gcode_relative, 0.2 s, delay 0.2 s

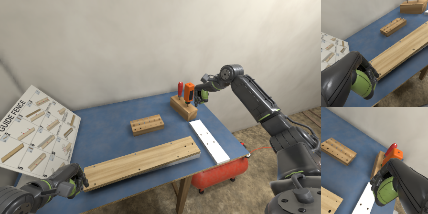R 531 -460 999, -6 21 -98, 100 -4 -7, 0, tips 21 44 80, 17 48 125, 6 43 75, -10 40 67, -22 39 60. L 415 79 931, -5 -27 -96, -94 33 -5, 0, tips 21 -44 80, 17 -48 124, 6 -44 75, -10 -40 66, -22 -38 59. Base. Camera 99 -41 1448, 69 -35 -63, -45 -89 0

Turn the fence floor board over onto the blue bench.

T1 G91 G1 X-39.4 Y12.0 Z-23.0 A4.1 B2.0 C-2.0 S0.0
T2 G91 G1 X10.1 Y13.2 Z-3.7 A-2.2 B5.4 C3.9 S0.0
